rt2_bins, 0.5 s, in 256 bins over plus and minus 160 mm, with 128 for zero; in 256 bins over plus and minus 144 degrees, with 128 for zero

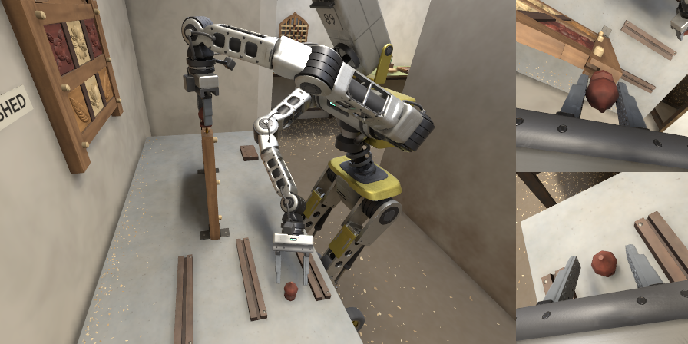R 374 287 63, 29 68 -67, 92 -39 0, 62. L 528 -11 436, 0 0 -100, -12 99 0, 37. Base. Camera 636 688 695, -30 -80 -53, -94 34 3

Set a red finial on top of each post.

0 133 138 101 128 128 128 111 128 128 128 128 128 128 191 128 128 128
